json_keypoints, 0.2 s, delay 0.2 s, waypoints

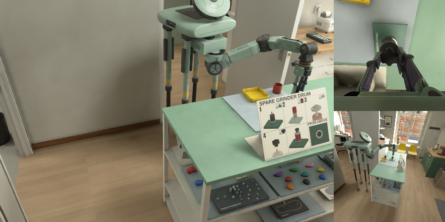R 751 209 1040, 0 0 -100, 19 98 0, 38. Base. Camera 1624 -1267 1891, -70 45 -55, 54 84 0
{"arm": {"points": [750.3, 209.5, 1159.6, 745.1, 180.9, 1039.6, 755.9, 237.7, 1039.6]}, "base": [0.0, 0.0, 0.000]}

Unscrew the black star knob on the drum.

{"arm": {"points": [749.3, 209.1, 1161.6, 764.8, 191.2, 1041.7, 734.4, 227.1, 1041.6]}, "base": [0.1, 0.0, 0.000]}
